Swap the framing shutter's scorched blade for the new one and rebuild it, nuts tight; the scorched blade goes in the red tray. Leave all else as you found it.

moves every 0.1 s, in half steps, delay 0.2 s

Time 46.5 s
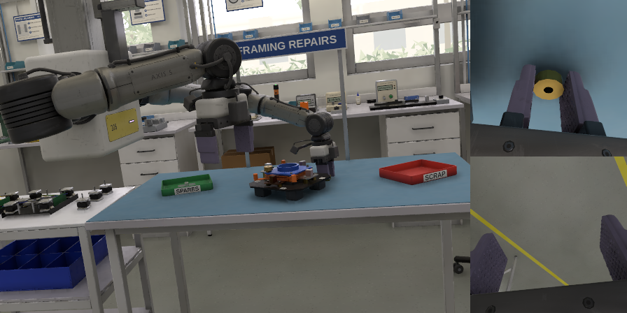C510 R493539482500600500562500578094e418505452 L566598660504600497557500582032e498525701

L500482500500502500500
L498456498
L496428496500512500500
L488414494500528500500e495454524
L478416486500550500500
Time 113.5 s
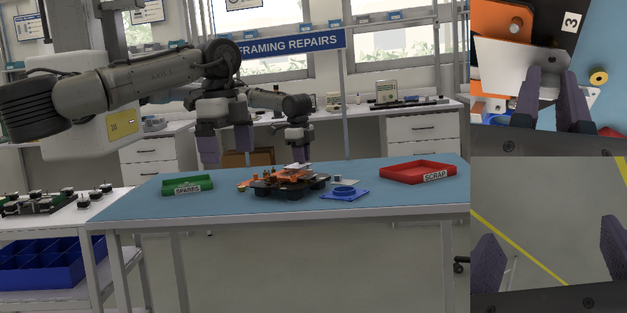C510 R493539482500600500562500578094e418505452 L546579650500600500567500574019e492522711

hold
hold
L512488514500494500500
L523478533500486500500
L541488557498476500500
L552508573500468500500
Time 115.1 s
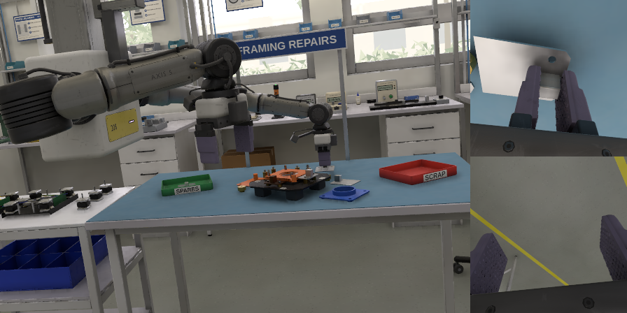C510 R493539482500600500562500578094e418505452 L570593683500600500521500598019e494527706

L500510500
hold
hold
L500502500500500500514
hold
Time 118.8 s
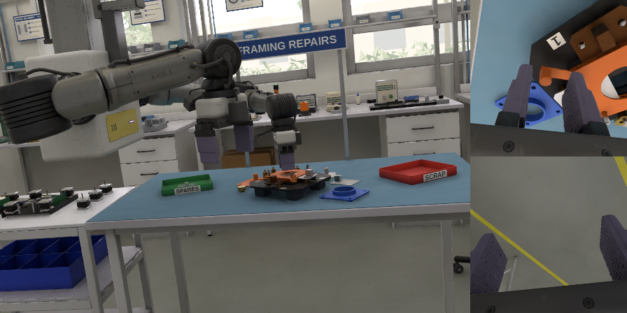C510 R493539482500600500562500578094e418505452 L531576609500600499495501600033e504525686

L506530500
L502518502
hold
L500500500
L500500500500500500467
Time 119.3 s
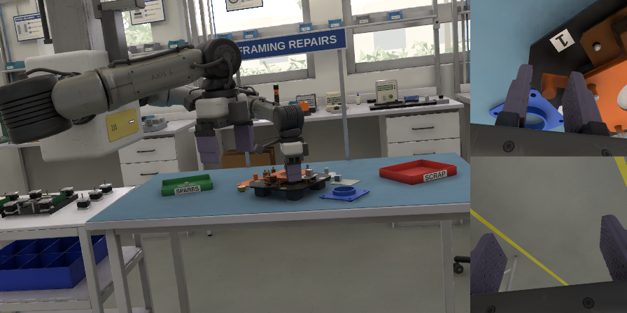C510 R493539482500600500562500578094e418505452 L534584609500600500495500600033e503529685

hold
L500500500
hold
hold
hold
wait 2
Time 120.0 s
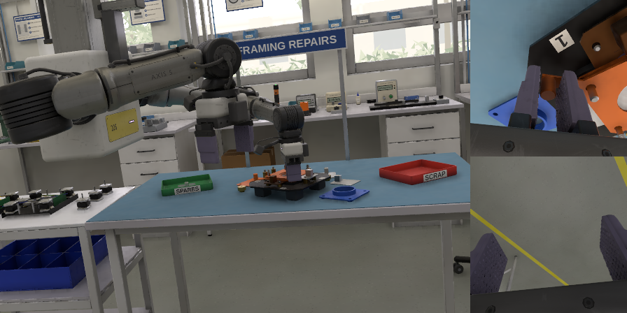C510 R493539482500600500562500578094e418505452 L534585609500600500495500600015e503529685

L500496500
L500486500
L500472500
L500458500
L500452500502500500500e506470502
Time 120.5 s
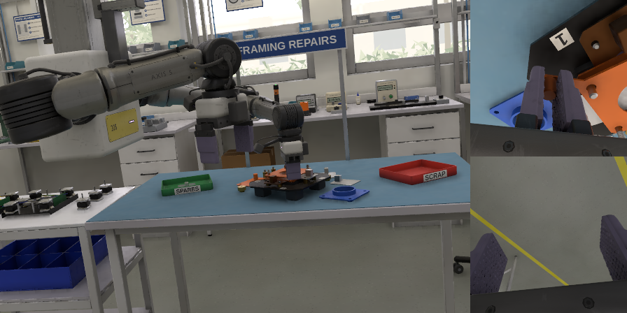C510 R493539482500600500562500578094e418505452 L534583609500600499495501600012e503529685

L500468500
hold
hold
L500500500
L502496504
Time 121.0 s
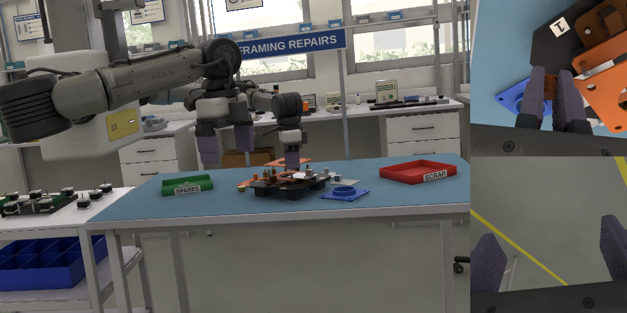C510 R493539482500600500562500578094e418505452 L534575609500600500495500600012e504524685

L506486522
L511478546
L516484576
L520498596
L520512604
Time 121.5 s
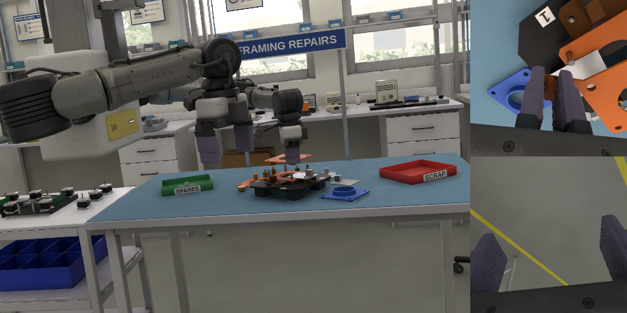C510 R493539482500600500562500578094e418505452 L536572616500600500495500600012e503523689

L520516604e465496569
L522518604e465494563
L522518604e463496559
L522518602e463494555
L522520602
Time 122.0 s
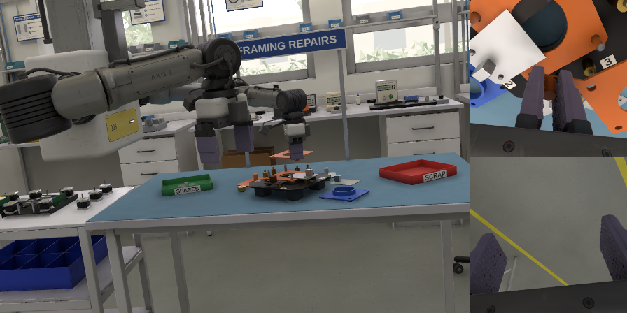C510 R493539482500600500562500578094e418505452 L541576643500600500495500600012e495522707

L522528600500500500500
L520540594
L516560576
L511574558
L505570534
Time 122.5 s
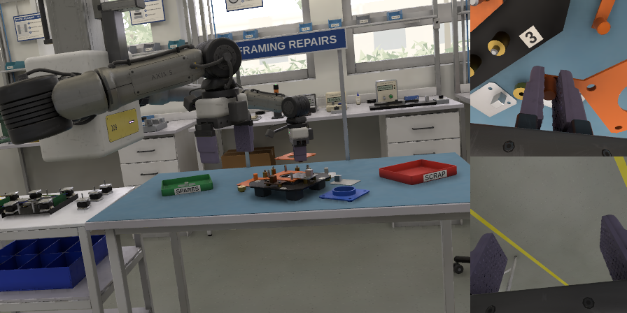C510 R493539483500600500562500578094e418505452 L547584669499600499495501600012e486522719

L504554514
L502536502
L500520498
L500508500
hold
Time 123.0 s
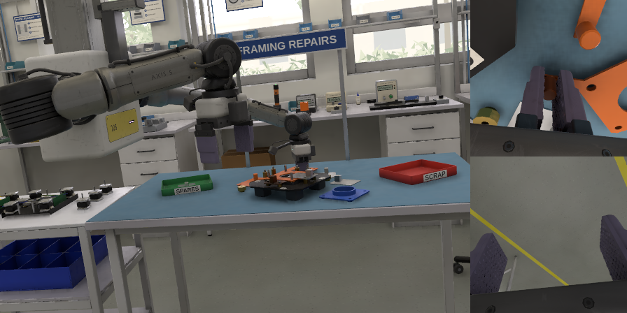C510 R493539482500600500562500578094e418505452 L548598675500600500495500600012e484528720

hold
L500502500500500500515
hold
hold
hold
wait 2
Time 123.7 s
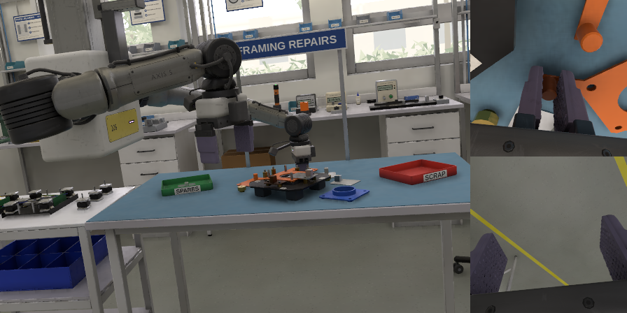C510 R493539482500600500562500578094e418505452 L548599675500600500495500600019e484529719

L500484500500500500512e502486502
L500456500
L500430486500494500500
L497420462500484500500
L495428434500474500500
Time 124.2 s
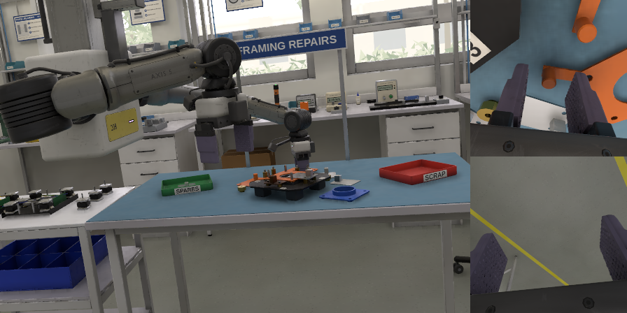C510 R493539482500600500562500578094e418505452 L548593675500600500494500600039e484526720

L494448410500466500500
L494468396500460502500e541498451
L494480392500458502500e543502443
L494486392500456500500e541500441
L492488394500456500500
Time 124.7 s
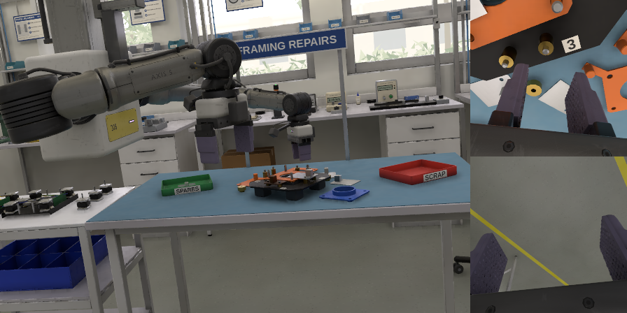C510 R493539482500600500562500578094e418505452 L547579654500600500467500594039e489523714

L492488392500456500500
L492488392500456500500
L494490406500462500500
L495492430500472500500
L497494458500482500500
